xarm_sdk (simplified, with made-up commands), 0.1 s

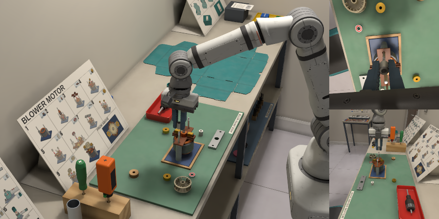R 560 83 165, 0 0 -100, 97 -26 0, 14. Camera 421 1345 1067, 12 -82 -55, -99 -14 0
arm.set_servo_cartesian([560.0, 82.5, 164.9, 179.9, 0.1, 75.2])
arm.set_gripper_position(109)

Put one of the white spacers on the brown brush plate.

arm.set_servo_cartesian([560.0, 82.5, 152.1, 179.9, 0.1, 75.2])
arm.set_gripper_position(0)
